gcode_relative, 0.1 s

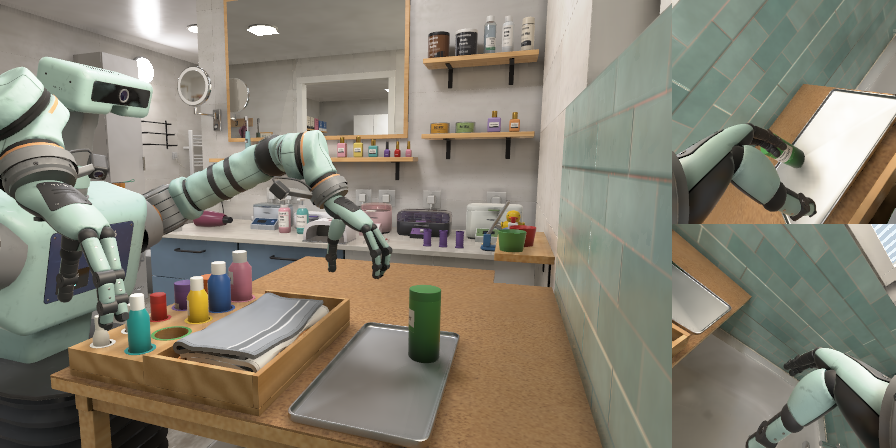R 504 -340 179, 0 0 -100, 95 -31 0, 81, tips 13 -11 103, 18 89 104, 4 90 106. L 651 21 141, 0 0 -100, -98 18 0, 66, tips 13 0 104, 18 -79 105, 3 -79 105. Base. Camera 859 -653 307, -33 93 -14, 94 33 0

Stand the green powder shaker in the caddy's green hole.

T2 G91 G1 X11.0 Y3.3 Z-0.6 A0.0 B0.2 C0.2 S66.5
